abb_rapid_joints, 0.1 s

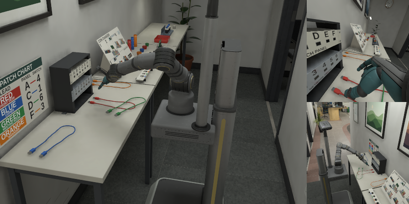R joints -83 49 -82 124 0 23 124, 500 -44 125, 64 -6 -77, -9 -100 1, 39, tips 13 3 105, 13 74 105, 5 37 63. Torso joints 493. Base. Camera -102 1437 797, 19 -88 -44, -98 -22 2
MoveAbsJ [-82.5,48.7,-82.4,123.9,0.1,23.4,123.7], vmax, fine, tool0;
g_MoveTo 39.3;
Set_thumb [12.9,3.4,104.6];
Set_index [13.1,73.7,105.2];
Set_middle [5.0,36.9,62.6];
Set_torso [492.7];
Set_base [0.0,0.0,0.0];

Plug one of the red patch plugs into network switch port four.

MoveAbsJ [-72.6,55.2,-71.9,119.1,4.0,18.7,126.6], vmax, fine, tool0;
g_MoveTo 22.9;
Set_thumb [12.9,15.8,104.6];
Set_index [13.1,61.3,105.2];
Set_middle [5.4,36.1,63.2];
Set_base [0.0,-0.1,0.0];
